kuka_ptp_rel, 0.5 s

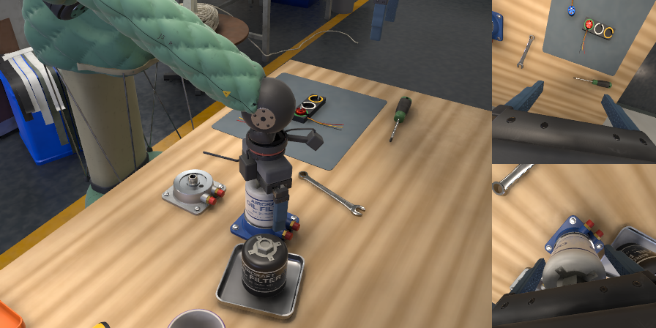R joints -45 136 15 93 126 -55 146, 800 -531 60, 0 0 -100, 77 -64 0, 110. L joints 104 6 -88 65 101 -99 60, 886 -150 289, 0 0 -100, 0 100 0, 110. Torso joints 539. Camera 1061 -1095 624, -37 70 -61, 89 46 -1

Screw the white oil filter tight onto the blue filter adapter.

R: PTP_REL {A1 1.25, A2 -0.01, A3 0.08, A4 0.02, A5 0.33, A6 -1.25, A7 -0.15}
R: GRIP(109.8)
L: PTP_REL {A1 0.01, A2 0.06, A3 0.01, A4 0.09, A5 0.00, A6 0.01, A7 0.03}
